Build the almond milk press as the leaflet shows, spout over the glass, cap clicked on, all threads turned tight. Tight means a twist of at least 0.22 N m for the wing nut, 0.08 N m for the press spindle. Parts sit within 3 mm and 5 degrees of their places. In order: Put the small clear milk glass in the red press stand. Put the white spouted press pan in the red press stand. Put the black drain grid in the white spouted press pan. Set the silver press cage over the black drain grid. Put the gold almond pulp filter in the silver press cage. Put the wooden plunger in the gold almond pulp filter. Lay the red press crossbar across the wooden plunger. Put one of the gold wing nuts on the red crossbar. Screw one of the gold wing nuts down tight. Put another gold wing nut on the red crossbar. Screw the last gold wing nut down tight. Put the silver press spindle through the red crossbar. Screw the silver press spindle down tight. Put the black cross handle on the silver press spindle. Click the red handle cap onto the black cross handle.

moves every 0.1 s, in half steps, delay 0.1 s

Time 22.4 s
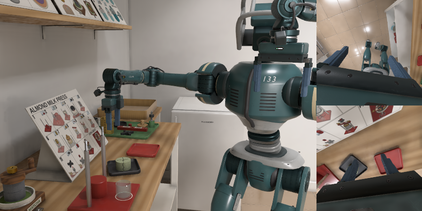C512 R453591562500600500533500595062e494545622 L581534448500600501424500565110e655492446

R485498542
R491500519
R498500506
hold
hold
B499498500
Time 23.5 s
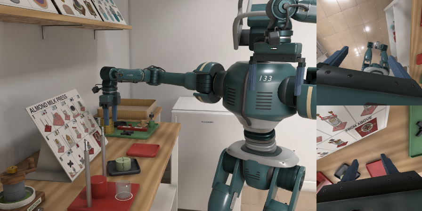C512 R448590578500600500533500594062e496545633 L579535455500600501424499565110e653492451

B479469499
B478467499
B478466500
B478467500
B480470500
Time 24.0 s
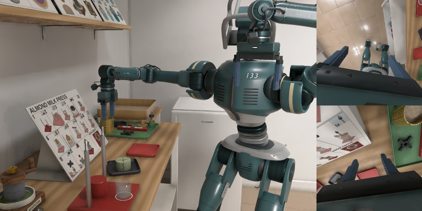C512 R442591599500600500533500594062e490545653 L573534476500600501424500565110e647492471

B482473500
B486478500
B489484500
B493490500
hold
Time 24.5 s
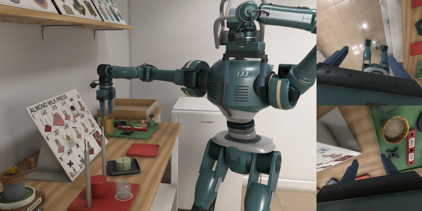C512 R438591613500600500533500594062e486545669 L568534490500600501424500565110e643492487

hold
hold
hold
hold
R494502516500502500503
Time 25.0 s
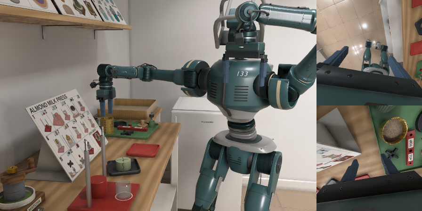C512 R438591613500600500533500594062e486545670 L568534490500600501424500565110e642492488

R484504534500504500500
R473508561500508500500
R464512585500512500500
R457514595500512500500
R456514597499512502500
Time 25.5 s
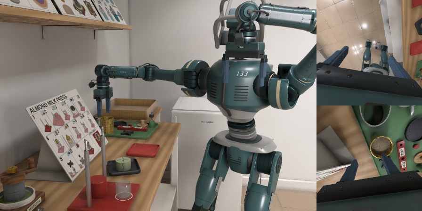C512 R431593629500600500540500592065e489545674 L568534491500600501424500565110e642492488

R457514598500512500500
R458514601500514500500
R455514598502512501500
R455516598502512501500
R457522595502512501500
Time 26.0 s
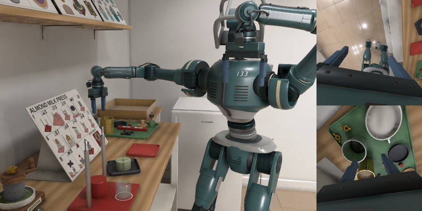C512 R419597657501600500550500587065e491544676 L568534491500600501424500565110e643492488

R458530591502512501500
R464544575500510500500
R473558556500508500500
R484554531
R494540510502502501500
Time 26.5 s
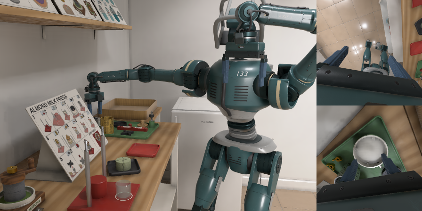C512 R410608677501600499558500581065e484545669 L568534491500600501424500565110e643492488

R500522500
hold
R498500499
hold
hold
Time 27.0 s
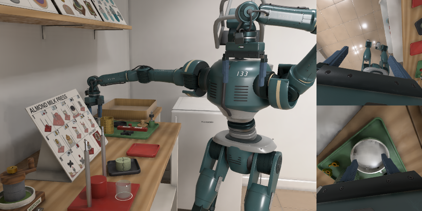C512 R410612678500600500558500581065e483546667 L568534491500600501424500565110e642492488

hold
hold
hold
R500502497
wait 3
R502502501500496500500
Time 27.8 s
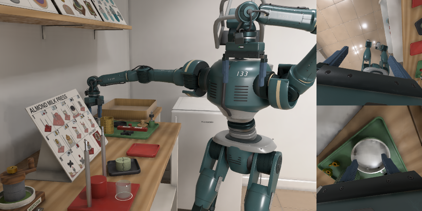C512 R410612677500600500558500581065e483546667 L568535491500600501424500565110e642492488

R504506501500494500500
R506514502500494500500
R503522503
R502524501502498501500
R500520500502498501518
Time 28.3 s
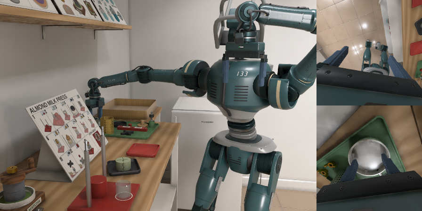C512 R411616678500600500555500583065e483546667 L568534491500600501424500565110e642492488

hold
R500502500
hold
hold
hold
R500484500
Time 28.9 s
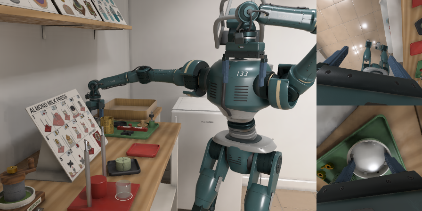C512 R411618678500600501554500584081e483547667 L568534491500600501424500565110e642492488

R500462500
R502432501
R501408498
R502404494
R506408484498500499500
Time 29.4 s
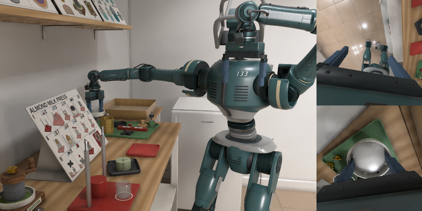C512 R411601677500600501554500584081e485545670 L568534491500600501424500565110e642492488

R516418461
R522430435
R528446416
R532460406
R531468400
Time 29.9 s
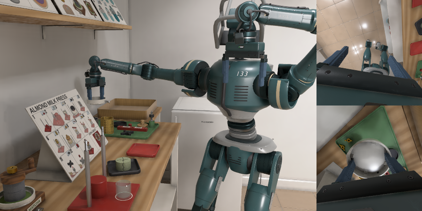C512 R416582662500600500555500584081e488543673 L568534491500600501424500565110e642492488

R532470398
R534472397
R532474398
R532472396
R534472397
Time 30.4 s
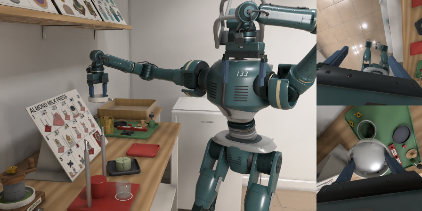C512 R425574634499600500555500584081e486543671 L568534491500600501424500565110e642492488

R533472401
R532472398
R531472400
R533474401e468490446 Le500500500
R534482400e469486444
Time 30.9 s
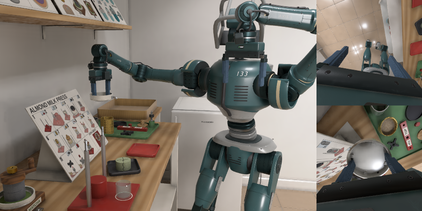C512 R433566606499600500555500584081e478544660 L568535491500600501424500565110e642492488

R531490403e472490444
R524512423501498498500
R517530446
R509538471498500499500
R504536490
